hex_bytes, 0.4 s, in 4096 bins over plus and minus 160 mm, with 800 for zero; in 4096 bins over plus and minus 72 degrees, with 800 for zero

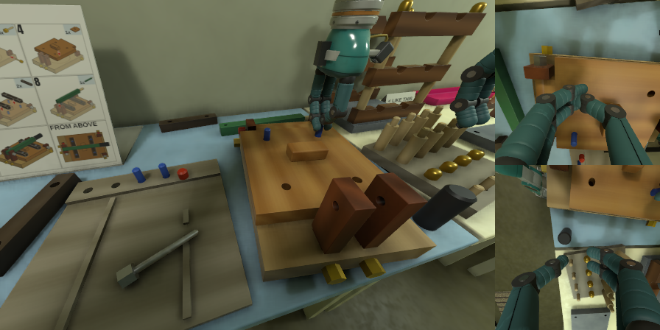R 292 85 176, 0 100 5, -30 -4 95, 27, tips 0 -22 146, 12 22 147, -12 22 146. L 149 149 309, 1 100 0, 15 0 -99, 0, tips 0 -6 136, 12 7 143, -12 6 143. Base. Head 0 40. Camera 244, 0 64 77, 100 0 0

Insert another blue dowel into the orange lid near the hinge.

800800800800800800C7E80080080080080080080080080073F80063E800800800FF08007ED8108008107F28008017F2800800800800800
